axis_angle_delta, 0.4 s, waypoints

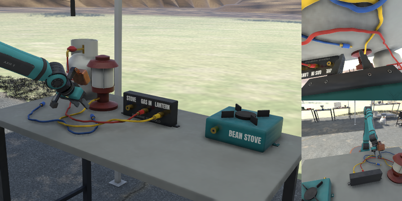R 606 -215 72, 70 -10 -71, 13 99 0, 44. Base. Camera -694 -1003 521, 91 33 -27, 35 -94 3

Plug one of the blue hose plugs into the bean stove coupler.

position: 2.3 -3.0 -0.5; rotation: 0.00 0.07 1.00 30.6
base: 0.0 0.0 0.0
